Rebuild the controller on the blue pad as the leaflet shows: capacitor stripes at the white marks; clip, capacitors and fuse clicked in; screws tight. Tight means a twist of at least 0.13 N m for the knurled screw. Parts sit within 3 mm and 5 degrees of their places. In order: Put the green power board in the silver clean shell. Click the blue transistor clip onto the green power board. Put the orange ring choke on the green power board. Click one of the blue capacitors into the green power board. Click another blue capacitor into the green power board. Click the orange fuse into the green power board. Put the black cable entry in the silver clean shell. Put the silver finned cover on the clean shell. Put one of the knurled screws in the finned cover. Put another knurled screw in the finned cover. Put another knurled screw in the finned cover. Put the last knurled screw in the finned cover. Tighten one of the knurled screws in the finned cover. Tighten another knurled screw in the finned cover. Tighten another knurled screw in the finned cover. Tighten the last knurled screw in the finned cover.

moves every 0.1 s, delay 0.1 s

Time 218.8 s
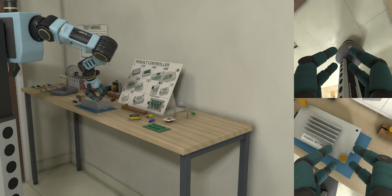C512 R428591706516587547594501467038t519473631i519527631m481520630r481480630e452518615 L286566759500600500600500509022t518519631i519481631m481481631r481519631e224503715

R508482493489474486500
R513486492484464481500
R515490491481458479500
R517493492480454479500
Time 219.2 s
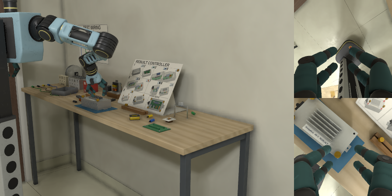C512 R430585704517589543598487487043t519470631i519529631m481530631r481471631e454514615 L286566759500600500600500509022t518519631i519481631m481481631r481519631e224503715

R517494494479452479500
R518496497478450481500
R519497499478450482500
R520499501477450485500
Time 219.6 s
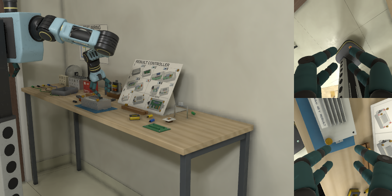C512 R437582702520593530580467550043t519470631i519530631m481530631r481470631e455512617 L286566759500600500600500509022t518519631i519481631m481481631r481519631e224503715

R520499502477449486500
R519499502477449488500
R519499502477449489500
R519499502476449491500
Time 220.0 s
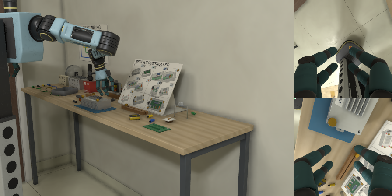C512 R443582702522596516532477592043t519470631i519530631m481530631r481470631e455513622 L286566759500600500600500509022t518519631i519481631m481481631r481519631e224503715

R520500502475448493500
R520500502475448495500e501499522
R520500503475448497500e501497523
R519499503475449499500
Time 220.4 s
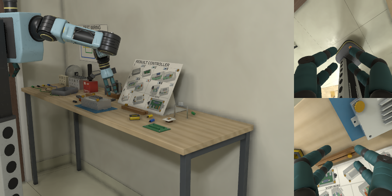C512 R449582702524597504480500598043t519470631i519530631m481530631r481470631e456513628 L286566759500600500600500509022t518519631i519481631m481481631r481519631e224503715

R519499504475449500500
R519499505474449502500
R518499507474449504500
R518499508473449506500
